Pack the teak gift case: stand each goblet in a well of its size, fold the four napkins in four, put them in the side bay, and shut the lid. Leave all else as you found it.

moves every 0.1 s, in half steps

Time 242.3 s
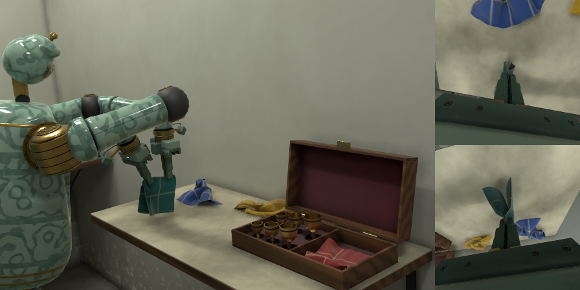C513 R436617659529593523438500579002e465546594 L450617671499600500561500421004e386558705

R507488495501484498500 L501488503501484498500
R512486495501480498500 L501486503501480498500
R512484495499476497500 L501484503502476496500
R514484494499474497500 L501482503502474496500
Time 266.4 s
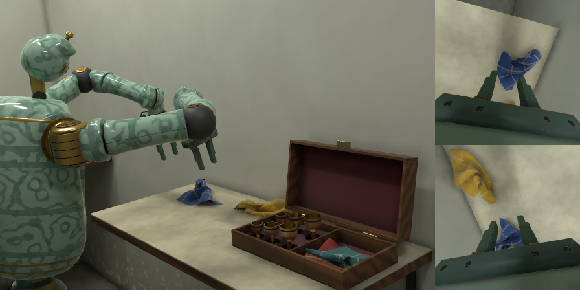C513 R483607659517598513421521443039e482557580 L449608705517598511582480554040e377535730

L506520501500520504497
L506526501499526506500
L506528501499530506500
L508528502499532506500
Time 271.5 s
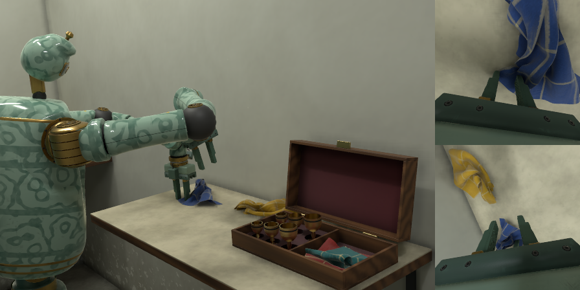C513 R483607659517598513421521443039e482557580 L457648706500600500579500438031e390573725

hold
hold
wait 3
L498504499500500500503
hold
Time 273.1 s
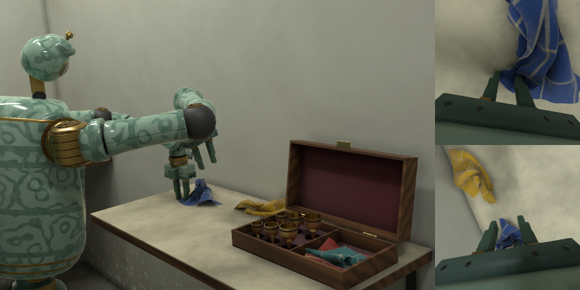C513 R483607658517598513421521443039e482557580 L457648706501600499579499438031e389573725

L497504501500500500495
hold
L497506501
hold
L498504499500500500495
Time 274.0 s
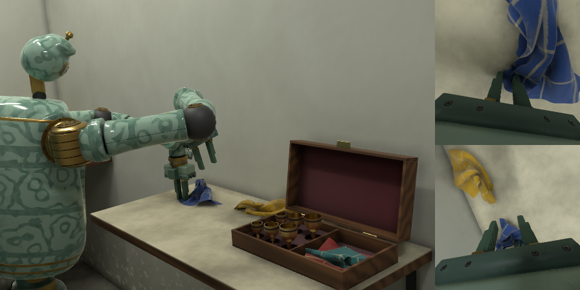C513 R483607658517598513421521443039e482557580 L457648706501600500579499438016e389573725

L497504501
hold
hold
L497504501500500500497
hold
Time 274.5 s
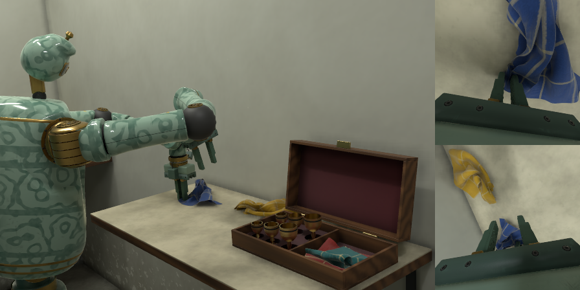C513 R483607658517598513421521443039e482557580 L457648706501600499579499438013e389573725

hold
hold
L499504502502498501494
L499504502502498501494
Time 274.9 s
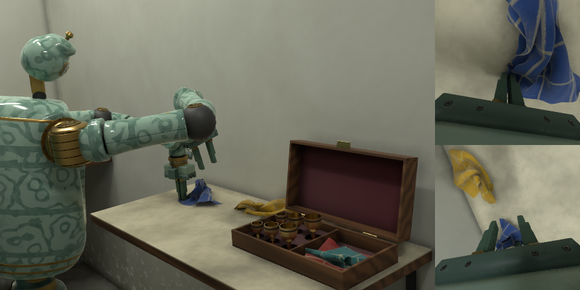C513 R483607658517598513421521443039e482557580 L457648706501600500579499439005e389573725

L497504501500500500495
hold
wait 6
L498502499
L498498499501498503500
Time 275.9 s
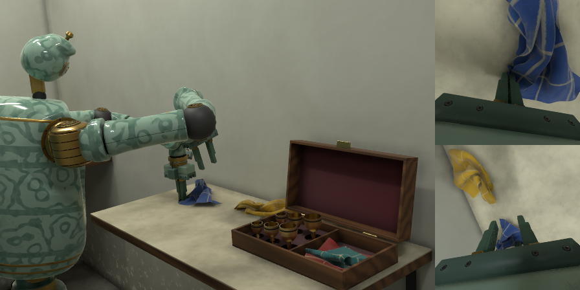C513 R483607658517598513421521443039e482557580 L457648706501600499579498439002e389573725

L496490498501494503500
L495480497502492501500
L492474494502488501500
L489474490501484503500
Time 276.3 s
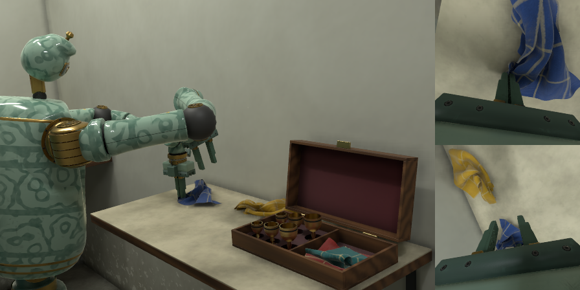C513 R483607659517598513421521443039e482557580 L456645705500600500582500443002e389570726

L490478488499478502500
L488484487500472500500
L488488485500470500500
L486488484500470500500
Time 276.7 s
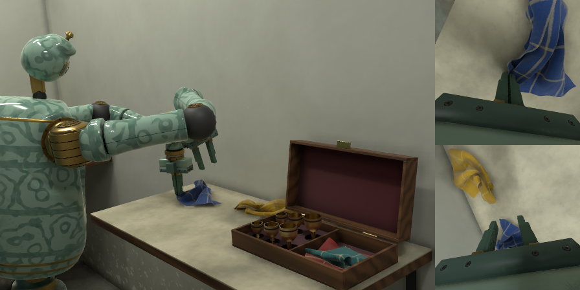C513 R483607659517598513421521443039e482557580 L454641703500600500592501460002e388567727

L485490481500468500500
L485490481500468500500
L485490481500470500500
L487490482500470500500
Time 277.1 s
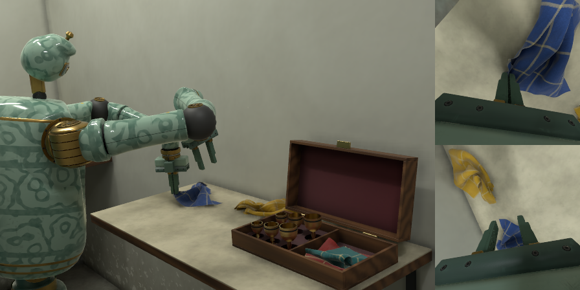C513 R483607659517598513421521443039e482557580 L451639699500600501598500482002e388563727

L487490482500468500500
L487494482499470502500e498478499
L488494480500470500500
L490494479500468500500
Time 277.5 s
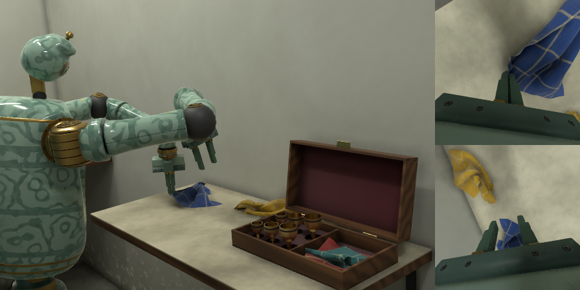C513 R483607659517598513421521443039e482557580 L448638695499600501600501505002e388559727

L492494480500468500500
L491496482500470500500
L492498480500470500500
L494498481498470499500
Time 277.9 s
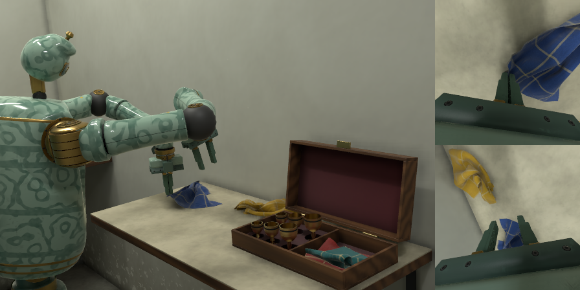C513 R483607659517598513421521443039e482557580 L446637691499600501596501528002e389557726

L494500481500470500500
L494502481500468500500
L495502479500468500500
L496500478500470500500
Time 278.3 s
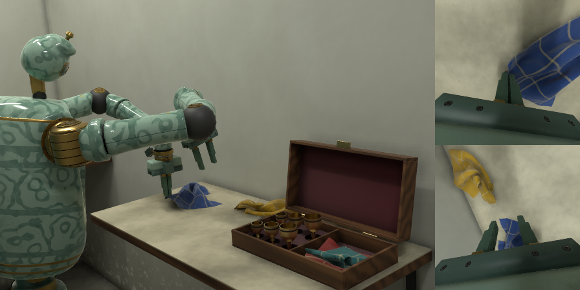C513 R483607659517598513421521443039e482557580 L445638687499600500587501549002e390555724

L495500479500470500500
L497500480500468500500
L495502479500468500500
L495502479500470500500
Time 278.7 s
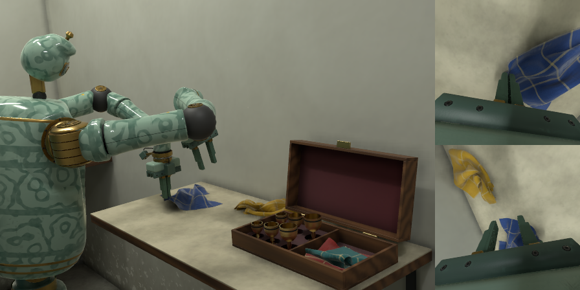C513 R483607659517598513421521443039e482557580 L445638683499600500574501568002e392553722

L495500479501470498500
L497500480501470498500e511484483
L495500479500468500500e511486483
L495502479498468499500e507484486
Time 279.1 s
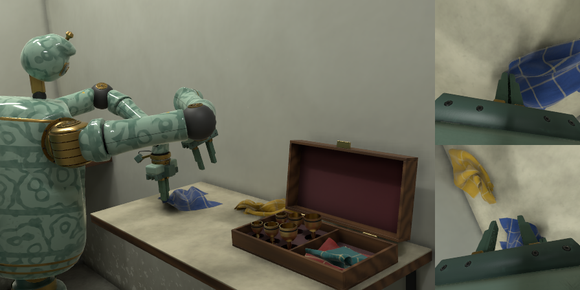C513 R483607658517598513421521443039e482557580 L444638679499600501556500583002e394550719

L496500482498472499500e506486488
L497500485500478500500e505490489
L497500487500484500500e504494493
L499500493500490500500e502498496
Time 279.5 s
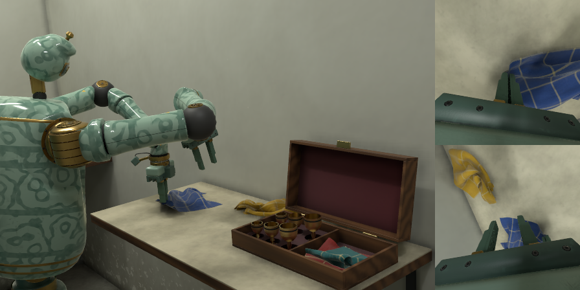C513 R483607659517598513421521443039e482557580 L443639675499600500541500591002e396548716

L499500497500494500500
hold
hold
hold
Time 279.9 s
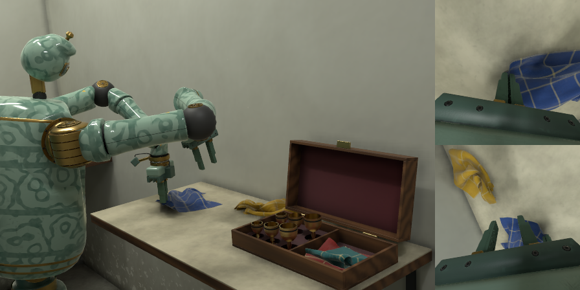C513 R483607659517598513421521443039e482557580 L443639675499600500539500592002e396548716

R498504504500504500500
R498510508499508502500
R500518518500514504500
R501526525499522506497
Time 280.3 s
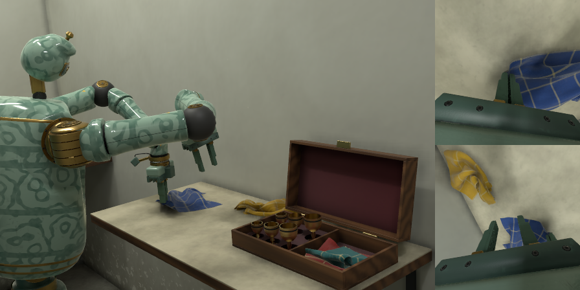C513 R483610661515598511416519449037e482558583 L443639675499600500539500592002e396548716

R500534531499528506500
R498540535498530508500
R499542538500532509500 L498498499
R499540538501534507500
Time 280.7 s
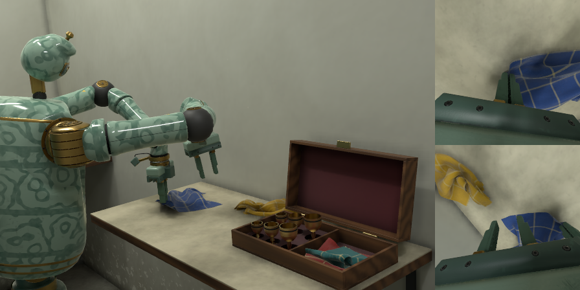C513 R483617668512599506407513467036e480561592 L443639675499600500539500592002e396548716

R499540538499534506500
R498540539498532508496
R498542539500532509500
R499542538500532509500
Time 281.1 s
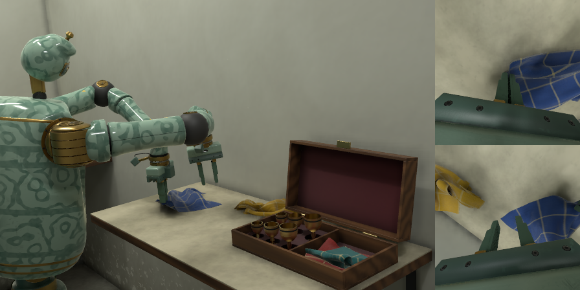C513 R483628677506600502400506494032e477565603 L443639675499600500539500592002e396548716

R499540538498532508500
R497540537499530506500
R499538529500524504500
R499536520500516504497
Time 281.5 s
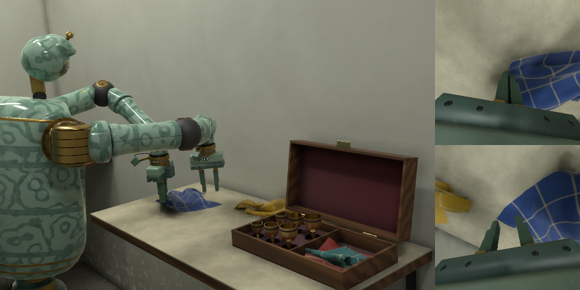C513 R483636684501600499401501514032e471570613 L443639675499600500539500592002e396548716

R499532511501508503500
R498530508
R500526504
R501522503
